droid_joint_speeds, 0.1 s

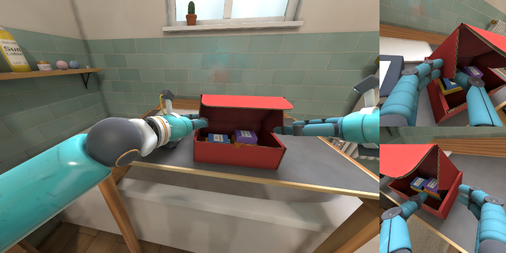R joints 10 45 -7 126 43 -47 103, 487 -223 131, 77 44 -46, 43 -89 -13, 59, tips 0 -39 145, 12 37 147, -12 38 146. L joints 27 21 -33 109 0 -34 129, 541 4 123, 83 -52 -21, -47 -85 22, 0, tips 0 9 146, 12 -7 146, -12 -11 147. Torso joints 470. Base. Head 4 27. Camera 198 7 280, 89 6 -46, 7 -100 0

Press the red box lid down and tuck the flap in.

[0.41, 0.66, -0.02, -0.20, 1.02, -0.43, -0.32, 0.52, 0.000, 0.000, 0.000, 0.000, 0.000, 0.000, 0.000, 0.000, 0.000, 0.00, 0.00, 0.00, 0.00, 0.00, 0.00, 0.00, 1.00, 0.000, 0.000, 0.000, 0.000, 0.000, 0.000, 0.000, 0.000, 0.000, 0.000, 0.000, 0.000, 0.00, 0.00, 0.00]
